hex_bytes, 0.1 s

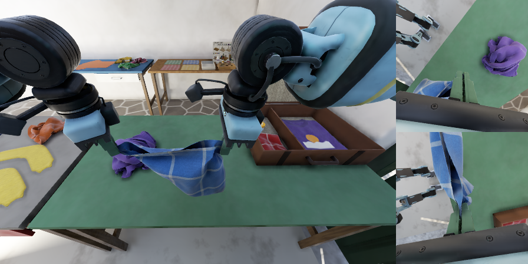R 65 241 214, -8 99 7, -1 -7 100, 2. L -205 243 213, 0 100 7, -49 -7 87, 2. Base. Head 0 41. Camera 1378, 0 66 75, 100 0 0

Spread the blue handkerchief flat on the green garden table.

7C481B8C280F7F1801FD27C68028B180C80D85EF65800800800800800
